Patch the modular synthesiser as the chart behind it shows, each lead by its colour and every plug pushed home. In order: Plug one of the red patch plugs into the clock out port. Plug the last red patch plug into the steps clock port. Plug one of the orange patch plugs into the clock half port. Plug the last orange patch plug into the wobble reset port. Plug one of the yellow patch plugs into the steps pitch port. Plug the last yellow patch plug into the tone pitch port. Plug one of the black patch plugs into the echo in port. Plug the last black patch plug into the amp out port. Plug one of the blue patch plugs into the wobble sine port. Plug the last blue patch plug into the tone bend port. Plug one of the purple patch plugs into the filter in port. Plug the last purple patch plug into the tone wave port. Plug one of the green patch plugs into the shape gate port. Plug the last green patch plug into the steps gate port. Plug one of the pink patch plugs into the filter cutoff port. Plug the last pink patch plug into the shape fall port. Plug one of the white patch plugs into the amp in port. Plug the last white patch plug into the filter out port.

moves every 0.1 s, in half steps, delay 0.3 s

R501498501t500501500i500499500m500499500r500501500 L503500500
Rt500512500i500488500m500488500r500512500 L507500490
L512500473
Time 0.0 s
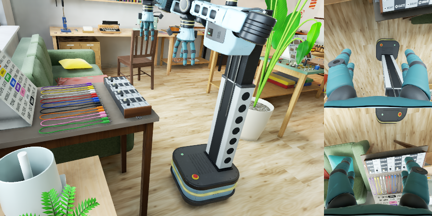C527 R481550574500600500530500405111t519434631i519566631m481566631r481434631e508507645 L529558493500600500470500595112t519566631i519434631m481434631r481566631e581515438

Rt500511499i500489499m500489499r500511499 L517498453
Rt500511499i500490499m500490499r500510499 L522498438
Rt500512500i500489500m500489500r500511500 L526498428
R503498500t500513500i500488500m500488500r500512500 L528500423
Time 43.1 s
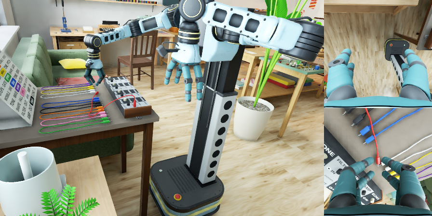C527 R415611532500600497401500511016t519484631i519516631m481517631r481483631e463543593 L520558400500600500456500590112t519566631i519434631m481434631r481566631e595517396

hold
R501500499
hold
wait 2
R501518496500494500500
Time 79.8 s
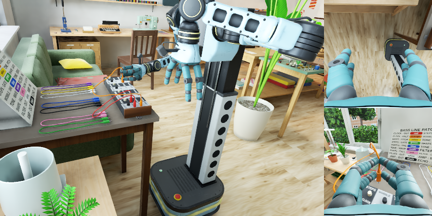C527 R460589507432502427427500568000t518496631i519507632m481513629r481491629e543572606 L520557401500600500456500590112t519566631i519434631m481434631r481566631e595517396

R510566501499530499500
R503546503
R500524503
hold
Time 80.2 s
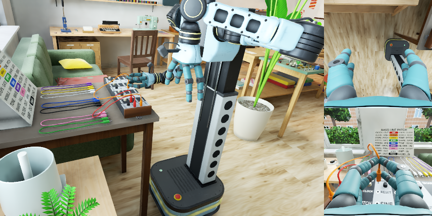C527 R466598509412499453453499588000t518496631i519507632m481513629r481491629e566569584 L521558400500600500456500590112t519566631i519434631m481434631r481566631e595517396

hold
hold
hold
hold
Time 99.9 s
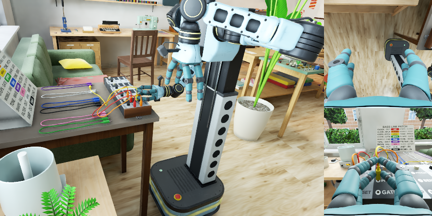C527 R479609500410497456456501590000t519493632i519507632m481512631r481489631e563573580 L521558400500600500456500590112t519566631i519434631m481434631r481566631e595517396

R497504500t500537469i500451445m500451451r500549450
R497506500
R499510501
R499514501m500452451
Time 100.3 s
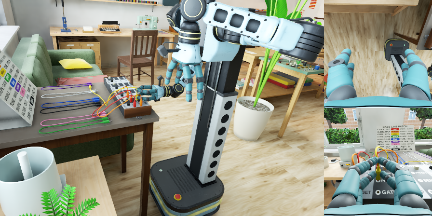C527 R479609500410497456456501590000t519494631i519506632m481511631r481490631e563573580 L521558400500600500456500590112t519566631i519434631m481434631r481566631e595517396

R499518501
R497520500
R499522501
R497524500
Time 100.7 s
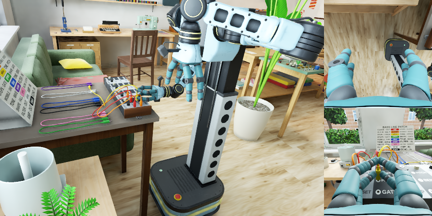C527 R479609500410496457456501590000t519496630i519505631m481510631r481490631e563573580 L521557400500600500456500590112t519566631i519434631m481434631r481566631e595517396

R496524502
hold
hold
hold
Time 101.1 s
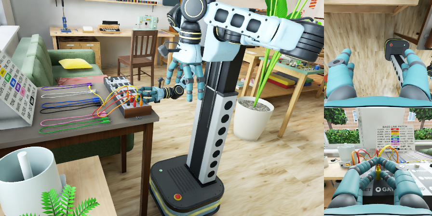C527 R479611500410495457457501590000t519496630i519505631m481510631r481490631e562574580 L521557401499600500456500590112t519566631i519434631m481434631r481566631e595517396

R497514500t500534471
R499510501501500499500t500527480i500459462m500458465r500542465
R500508503t500507494i500483487m500480488r500520488
R501506501t500490501i500507499m500502499r500497499
R503504503t499488501i500512500m500506500r500493500
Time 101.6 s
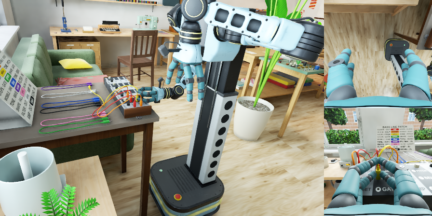C527 R479611500410495457456501590000t519496630i519505631m481511631r481490631e561574580 L521557401499600500456500590112t519566631i519434631m481434631r481566631e595517396

R504498504t500489502i500513501m500506500r500493500
R512472508500498500500t500494501i500508501m500505501
R516444512501492501500m500502500r500498500
R502412521510480504500r500501500
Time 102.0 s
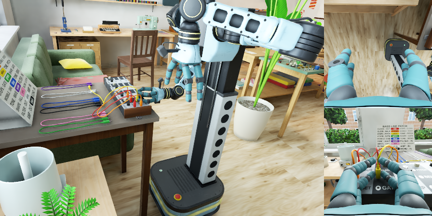C527 R480612500410496457456500590009t519486630i519512630m481514631r481486631e562574580 L520558400500600500456500590112t519566631i519434631m481434631r481566631e595517396

R480394530522470512500t500501500m500499500r500501500
R449404543539462520500
R423430554556460528500
R410460558572460531500
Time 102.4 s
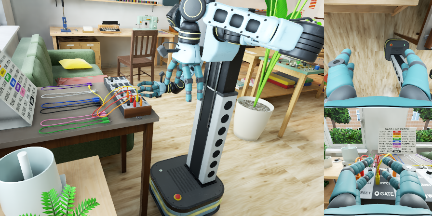C527 R481602502413497451451497587017t519483631i519517631m481517631r481483631e565570585 L520558400500600500456500590112t519566631i519434631m481434631r481566631e595517396

R407478559580460534500
R412490557583462534500
R419496555586464534500
R420498554586466531500
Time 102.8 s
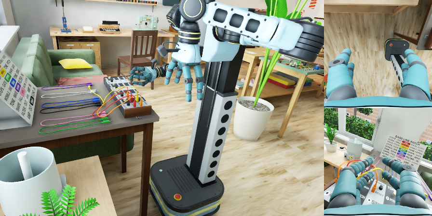C527 R469591510427505432435463567016t519484631i519517631m481516631r481483631e559566600 L520557400500600500456500590112t519566631i519434631m481434631r481566631e595517396

R424500552587468529500
R425504551587470527500
R427506549586472525500
R425506548587474521500
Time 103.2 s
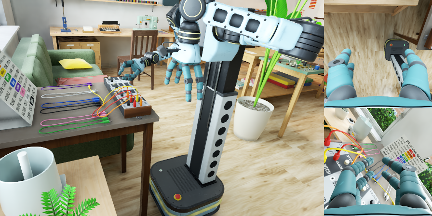C527 R455591518440528425436427524016t519484631i519517631m481516631r481483631e541565615 L520558400500600500456500590112t519566631i519434631m481434631r481566631e595517396

R424506549587478518500
R417508554585484511500
R412510560581494504500
R399512567573508492500
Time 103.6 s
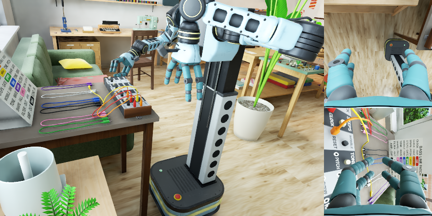C527 R443592526447556436447419474016t519484631i519517631m481516631r481483631e518557625 L520558400500600500456500590112t519566631i519434631m481434631r481566631e595517396

R391516571564520481500
R388522568551532466500
R393528559538540453500
R407536547525544444500
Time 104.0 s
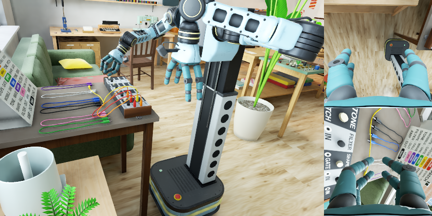C527 R427595537447578466449439439016t519484631i519517631m481516631r481483631e495549624 L520558400500600500456500590112t519566631i519434631m481434631r481566631e595517396

R423544535515544437500
R439546525503546435500
R451546520496544436500
R464544515494534454500
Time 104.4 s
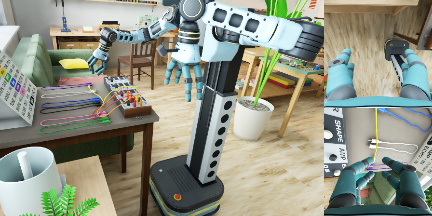C527 R409601548467594495423470443016t519484631i519517631m481516631r481483631e481556609 L520558401500600500456500590112t519566631i519434631m481434631r481566631e595517396

R474542514495522473500
R483532509497510489500
hold
hold
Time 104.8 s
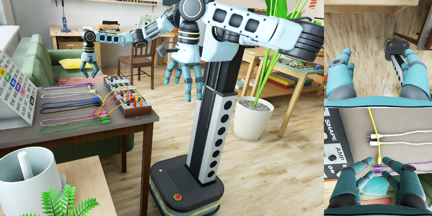C527 R401608552499600498407499463016t519484631i519517631m481516631r481483631e470557591 L520558400500600500456500590112t519566631i519434631m481434631r481566631e595517396

hold
hold
hold
hold
R503498500
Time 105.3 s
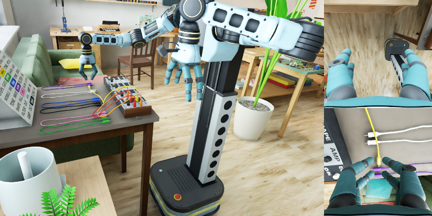C527 R400611553502600497406501465016t519484631i519517631m481516631r481483631e468556587 L520558400500600500456500590112t519566631i519434631m481434631r481566631e595517396

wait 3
R504520496
R505538491501498501500
R507554490
R507556490500498503500
R504554493
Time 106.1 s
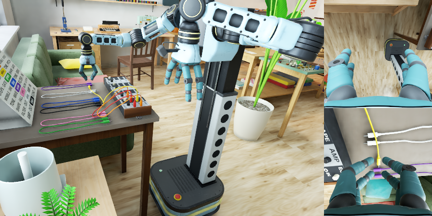C527 R400613552502600497406501465016t519484631i519517631m481516631r481483631e468557587 L520558400500600500456500590112t519566631i519434631m481434631r481566631e595517396

R504550496
R501546499
R503542500t500504500i500495500m500495500r500504500
R503530500
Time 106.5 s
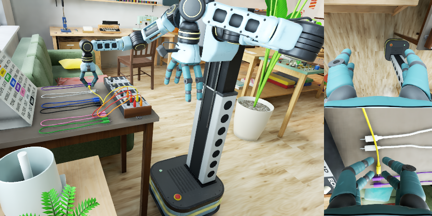C527 R400622551501600497407500464016t519484631i519517631m481516631r481483631e469559585 L520558400500600500456500590112t519566631i519434631m481434631r481566631e595517396

R504520501t500505500
Rt500505500i500495500m500495500r500504500
Rt500505500i500495500
Rt500505500i500495500
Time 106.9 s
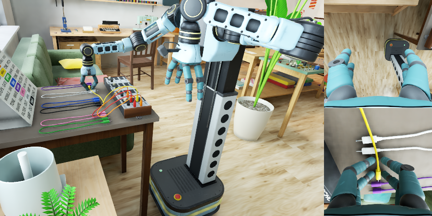C527 R400627550500600498407499464009t519487631i519513631m481515631r481484631e469560582 L521557400499600500456500590112t519566631i519434631m481434631r481566631e595517396

R503520503t500505500i500495500r500499500
Rt500505500i500495500m500495500
Rt500506500i500494500m500499500
Rt500502499i500497499m500498500r500501500
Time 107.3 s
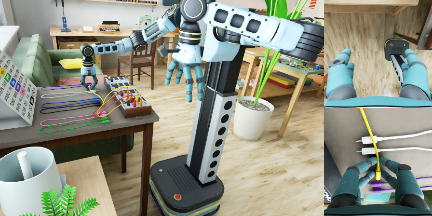C527 R400627550500600498407499464001t519492631i519509631m481514631r481485631e469560582 L521558400500600500456500590112t519566631i519434631m481434631r481566631e595517396

Rt500510495i500484493m500487495r500514496
R501510501t500518490i500473484m500476487r500525488
R503496503t500523487i500467479m500470482r500530483
R503474503
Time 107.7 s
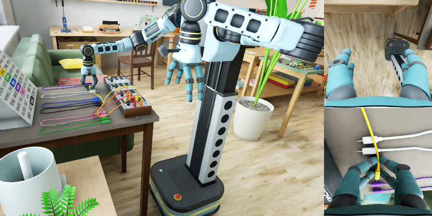C527 R400627550500600497407499464001t519492632i519509632m481512631r481485631e469560582 L521558400499600500457500590112t519566631i519434631m481434631r481566631e595517396

R503456503
R503456503
hold
hold
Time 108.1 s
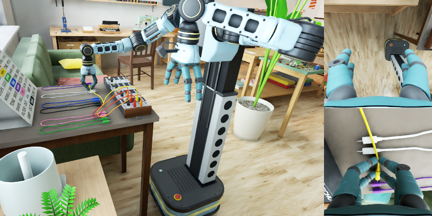C527 R400625550501600497407500464000t519493631i519508631m481510630r481488630e469561583 L520558400500600500456500590112t519566631i519434631m481434631r481566631e595517396

hold
hold
R501498501
hold
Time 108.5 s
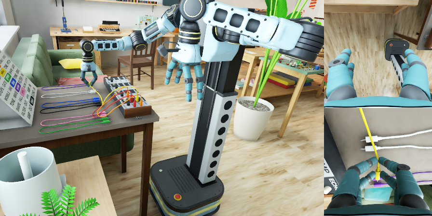C527 R401621550501600497407500464000t519493631i519508631m481510630r481488630e469560585 L520557400500600500456500590112t519566631i519434631m481434631r481566631e595517396

hold
hold
hold
R501476501
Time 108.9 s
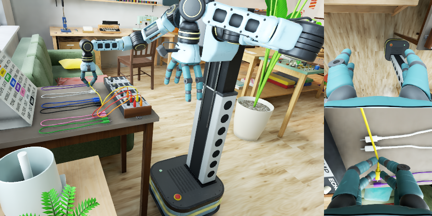C527 R401621550501600497407500464000t519493631i519508631m481510630r481488630e469559585 L520557400500600500456500590112t519566631i519434631m481434631r481566631e595517396

R501448501497504500500
R497412503483520495500
R496392504467540491500
R499388504453556489500
R504394501447562492500
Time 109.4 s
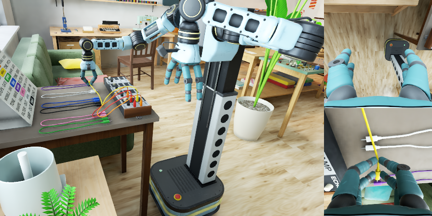C527 R400618550501600497406500465000t519493631i519508631m481510630r481488630e469559586 L520558400500600500456500590112t519566631i519434631m481434631r481566631e595517396

R514406499443566496500
R524416495443566502500
R535428492444566508500
R545438487445564512500
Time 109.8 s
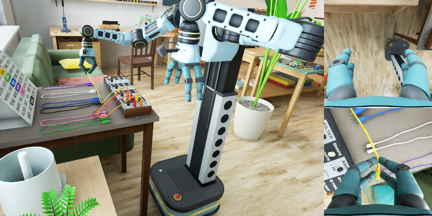C527 R400600550501597475400499491000t519493631i519508631m481510630r481488630e470557592 L520558400500600500456500590112t519566631i519434631m481434631r481566631e595517396

R553450484447562516500
R559462481448560520500
R563472479451558526500
R567480478454558529500
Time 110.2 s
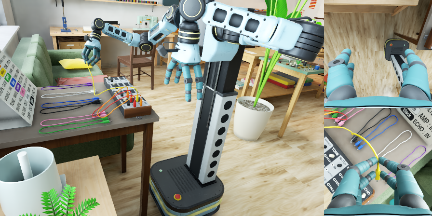C527 R404587548483584448404499529000t519493631i519508631m481510630r481488630e482564601 L520557401500600500456500590112t519566631i519434631m481434631r481566631e595517396

R570486478459556533500
R573492475459554535500
R575498472463552540500
R579500467466550542500
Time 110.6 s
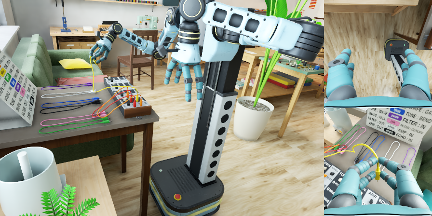C527 R413581544454563438420499559000t519493631i519508631m481510630r481488630e505576601 L520557401500600500456500590112t519566631i519434631m481434631r481566631e595517396

R586504463468544546500
R595506457469538548500
R607514452472526548500
R617524448477514542500
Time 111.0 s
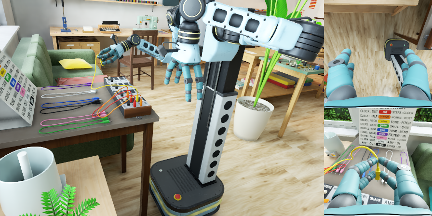C527 R425580539425537445441500581000t519493631i519508631m481510630r481488630e537583588 L520558401500600500456500590112t519566631i519434631m481434631r481566631e595517396

R623540445485504527500
R618556443
R594582451
R567604464499498501500
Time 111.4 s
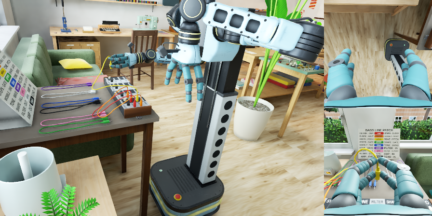C527 R441581531410507456456499590000t519493631i519508631m481510630r481488630e562573583 L520558400500600500456500590112t519566631i519434631m481434631r481566631e595517396

R536604479
R515588492
R506556500
hold
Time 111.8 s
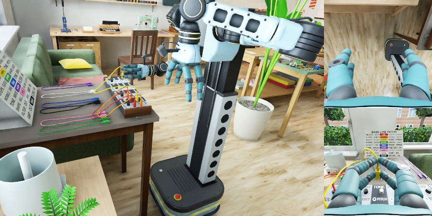C527 R458592523410500457457500590000t519493631i519508631m481510630r481488630e565568591 L520558400500600500456500590112t519566631i519434631m481434631r481566631e595517396

hold
hold
hold
hold
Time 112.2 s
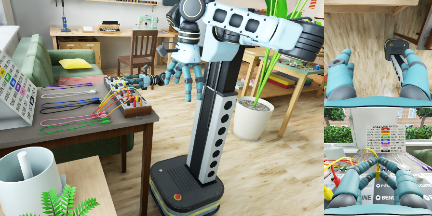C527 R460604522410500456456500590000t519493631i519508631m481510630r481488630e560571593 L520558400500600500456500590112t519566631i519434631m481434631r481566631e595517396

hold
hold
R499500504
hold
hold
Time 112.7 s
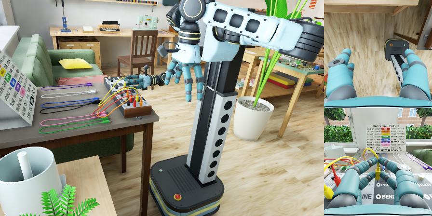C527 R460604522410500456456500590000t519493631i519508631m481510630r481488630e560571593 L520558400500600500456500590112t519566631i519434631m481434631r481566631e595517396

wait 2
R500504503503500503500
R502510504507500507500
R502514504509500508500
R500514503
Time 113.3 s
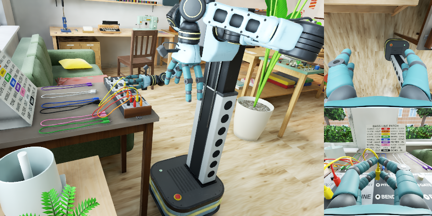C527 R460604522410500456456500590000t519493631i519508631m481510630r481488630e560571593 L520558400500600500456500590112t519566631i519434631m481434631r481566631e595517396

R500514503
R500514503
R501514501
R501514501
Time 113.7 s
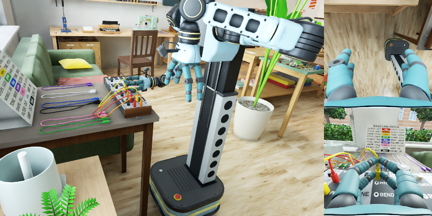C527 R460606522410499456456495590000t519493631i519508631m481510630r481488630e558571593 L520558400500600500456500590112t519566631i519434631m481434631r481566631e595517396

hold
hold
hold
R496506502t500520489i500471482m500474485r500525486
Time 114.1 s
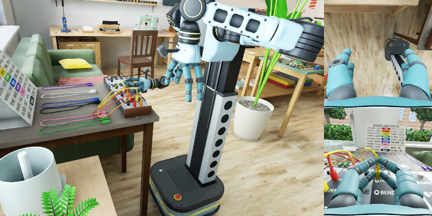C527 R460608522410498456456495590000t519493631i519508631m481510630r481488630e557572593 L520558400500600500456500590112t519566631i519434631m481434631r481566631e595517396

R493506499t500516492i500477487m500480490r500519491
R493506499t500513494i500482491m500485493r500514494
Rt500511495i500485493m500488495r500511496
Rt500509496i500487494m500490496r500508497
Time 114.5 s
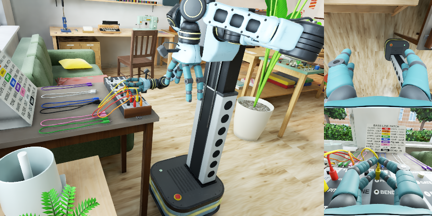C527 R460609522410498456456495590000t519493631i519508631m481510630r481488630e557572593 L521558400500600500456500590112t519566631i519434631m481434631r481566631e595517396

Rt500508497i500489496m500492497r500507498
Rt500507497i500490496m500493497r500506498
Rt500507498i500491497m500494498r500505499
Rt500510496i500487494m500489496r500510496
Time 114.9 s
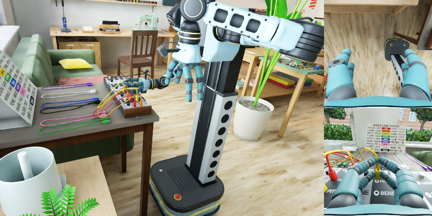C527 R459609522410498456456495590000t519493631i519508631m481511631r481487630e557573592 L521558400500600500456500590112t519566631i519434631m481434631r481566631e595517396

Rt500522488i500470481m500472484r500527485
Rt500533476i500456460m500457465r500542466
R499506501t500538468i500451447m500453452r500547454
R499508501
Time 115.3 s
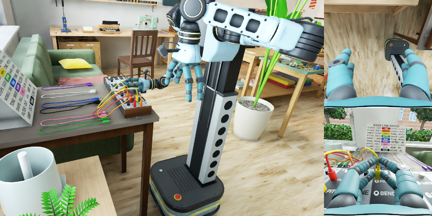C527 R459609522410498456456494590000t519493632i519508632m481511631r481487630e557573592 L521558400500600500456500590112t519566631i519434631m481434631r481566631e595517396

R499514501t500534471i500454449
R499518501
R499520501
R500524503
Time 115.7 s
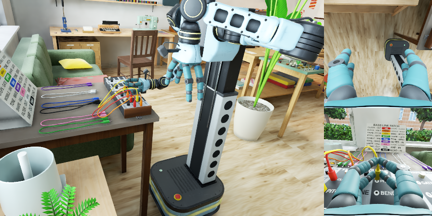C527 R459609522410499456456494590000t519496630i519505630m481509630r481488630e556573592 L521558400500600500456500590112t519566631i519434631m481434631r481566631e595517396

hold
R499520501
hold
hold
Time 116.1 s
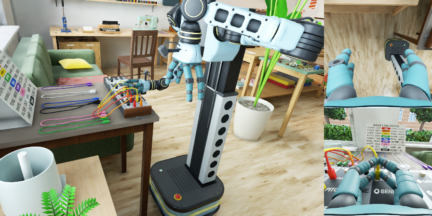C527 R459611522410498456457495590000t519496630i519505630m481509630r481488630e555574592 L521557400499600500456500590112t519566631i519434631m481434631r481566631e595517396

Ri500454451m500454454r500546456
R500510503t500525482i500462467m500462469r500539470
R500508503t500505495i500486490m500484491r500517491
R500506503t500489501i500508500m500505500r500498500
R502504504t500487501i500512501m500508501r500495501
R504500504t500488502i500513501m500508501r500495501
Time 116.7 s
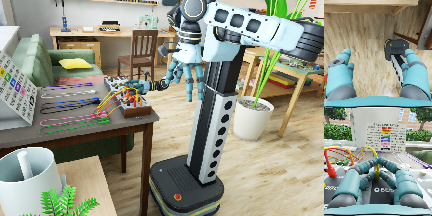C527 R459611522410498456457495590000t519496630i519506630m481509630r481488630e555574592 L521558400500600500456500590112t519566631i519434631m481434631r481566631e595517396

R510480507t500495501i500508501r500496501
R516458509499498501500t500499500i500502500m500502500
R513424512499486501500t500501500m500499500r500499500
R502402510501472499500m500499500r500501500
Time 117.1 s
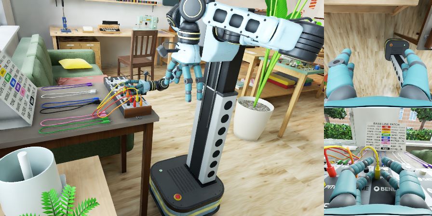C527 R459612522410499456456495590017t519483631i519516631m481517631r481484631e556574592 L520558400500600500456500590112t519566631i519434631m481434631r481566631e595517396

R482402502505460486500
R466416493510456471500
R451440482516456460500
R444460475517460453500e441534502
